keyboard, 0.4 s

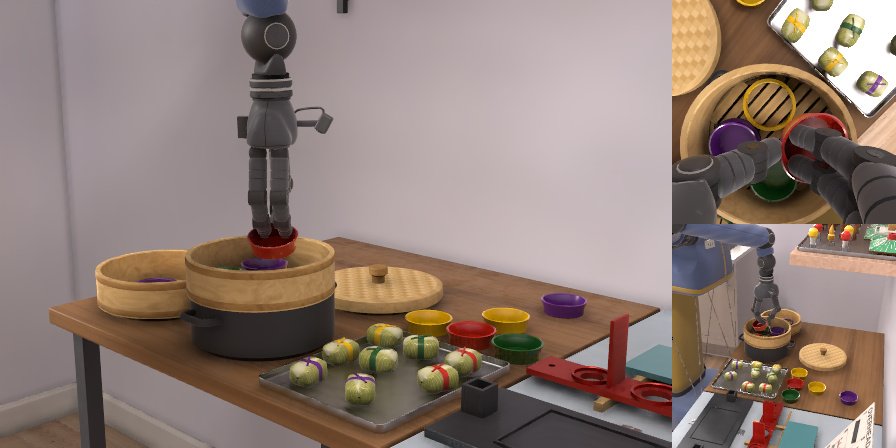R -88 286 1294, 2 100 0, -12 0 -99, 4, tips 0 -12 175, 15 14 178, -15 15 178. Base. Camera 471, 0 22 98, 100 1 0

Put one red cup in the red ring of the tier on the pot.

> a22 f9 s6 q5 x4 thumb 0 -1 1 index 0 -1 0
